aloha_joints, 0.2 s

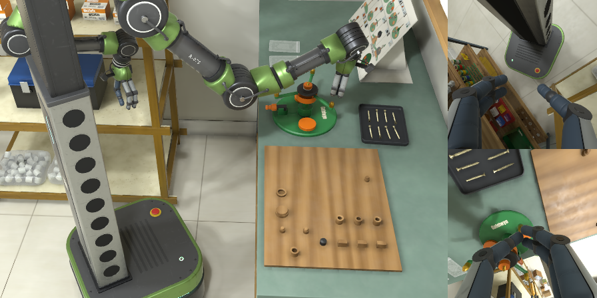R joints 13 34 79 32 -95 132, 661 -297 1015, -12 0 -99, -71 -70 8, 0, tips 0 -7 144, 12 6 145, -12 5 146. L joints -6 -49 128 -15 -95 -73, 116 189 827, -9 -39 -92, -24 90 -36, 49, tips 0 34 146, 12 -32 146, -12 -33 147. Torso joints 692. Base. Camera -291 -1390 2118, 33 64 -69, 89 -46 -1
[-0.112, -0.847, 2.232, -0.256, -1.651, -1.282, 0.39, 0.000, 0.034, 0.146, 0.012, -0.032, 0.146, -0.012, -0.033, 0.147, 0.223, 0.588, 1.387, 0.552, -1.653, 2.308, 0.00, 0.000, -0.007, 0.144, 0.012, 0.006, 0.145, -0.012, 0.005, 0.146, 0.692, 0.000, 0.000, 0.000]

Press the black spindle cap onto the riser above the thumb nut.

[-0.115, -0.847, 2.232, -0.255, -1.651, -1.279, 0.39, 0.000, 0.034, 0.146, 0.012, -0.033, 0.146, -0.012, -0.033, 0.147, 0.286, 0.544, 1.498, 0.557, -1.703, 2.338, 0.18, 0.000, -0.022, 0.145, 0.012, 0.020, 0.146, -0.012, 0.020, 0.147, 0.692, 0.000, 0.000, 0.000]
